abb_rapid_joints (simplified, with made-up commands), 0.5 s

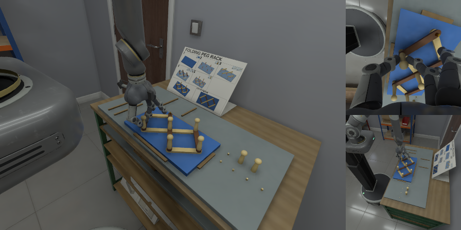R joints -13 43 3 130 -55 6 65, 454 97 89, 9 -2 -100, 100 3 9, 12, tips 0 -20 175, 30 95 176, 0 16 177, -30 102 174. Torso joints 925. Base. Camera 67 -306 493, 69 46 -56, 59 -80 6
MoveAbsJ [-13.2,42.6,2.5,129.6,-55.3,6.2,65.5], v10, fine, tool0;
g_MoveTo 12.3;
Set_thumb [0.0,-19.8,175.4];
Set_index [30.3,94.7,176.1];
Set_middle [0.0,15.8,177.4];
Set_ring [-30.3,102.2,173.8];
Set_torso [924.8];
Set_base [0.0,0.0,0.0];

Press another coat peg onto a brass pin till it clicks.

MoveAbsJ [-13.2,42.7,2.6,129.6,-55.3,6.2,65.4], v10, fine, tool0;
g_MoveTo 30.6;
Set_thumb [0.0,-28.5,175.2];
Set_index [30.3,117.9,162.7];
Set_middle [0.0,25.0,177.0];
Set_ring [-30.3,115.9,164.8];
